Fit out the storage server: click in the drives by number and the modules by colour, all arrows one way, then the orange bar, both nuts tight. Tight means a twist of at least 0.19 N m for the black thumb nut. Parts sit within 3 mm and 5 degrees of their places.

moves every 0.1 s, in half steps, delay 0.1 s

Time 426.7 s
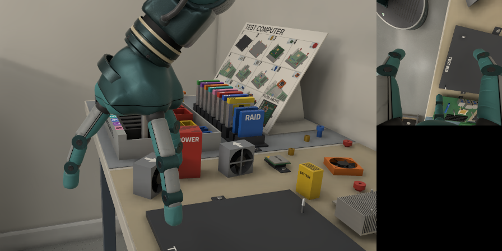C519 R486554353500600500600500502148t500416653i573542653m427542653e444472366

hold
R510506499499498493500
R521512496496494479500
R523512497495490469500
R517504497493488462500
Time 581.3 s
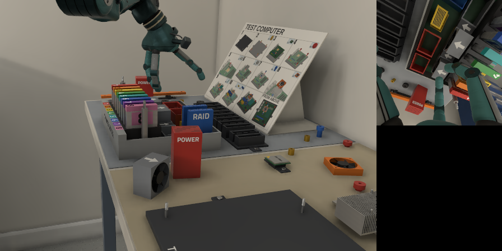C519 R483555496501600500404501472089t500384631i519511652m481511652e452499426

R570498417500526493500
R570502417501524494500
R570502414501524494500
R569500412501524494500
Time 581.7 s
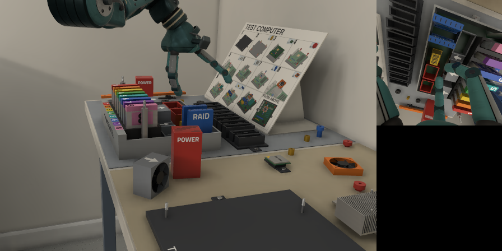C519 R498553477506600501401506490090t500384631i519511652m481511652e454502414

R569500415500524493500
R569500415500524493500
R570500414501524494500
R570500417501524494500
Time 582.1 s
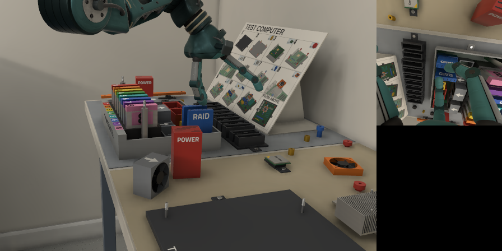C519 R514553458510600500401510509090t500384631i519511652m481511652e454504405

R569502415501524494500
R570500417503524493500
R570500414502524492500
R569500415502524492500
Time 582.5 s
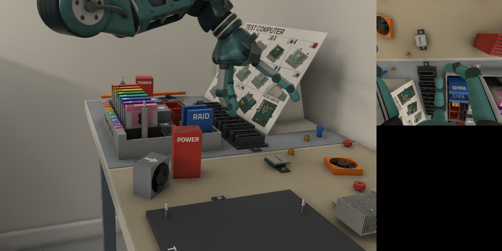C519 R529553440513599501404512527090t500384631i519511652m481511652e455504401

R569500415503524493500
R570500417503524493500
R568500418503522493500
R557500430501520494500
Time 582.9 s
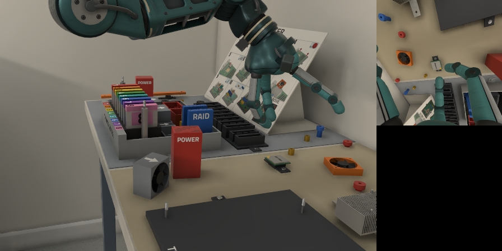C519 R544554421518598500411516544090t500384631i519511652m481511652e459504400

R543500448502516496500
R525498472
hold
R500500500
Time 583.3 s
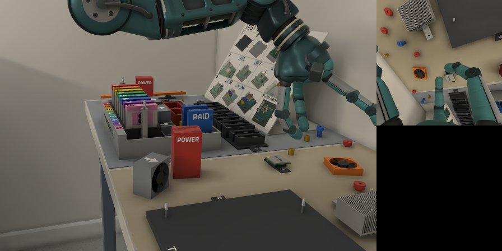C519 R554553409520598500417517554090t500384631i519511652m481511652e465503399

hold
hold
B493500501
B482500502
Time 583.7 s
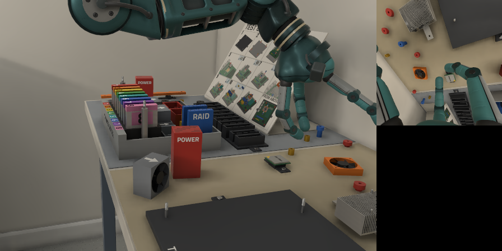C519 R554553409520598500417517554090t500384631i519511652m481511652e465503399

B469500503
R490494499 B458500503
B448500504
B441500505
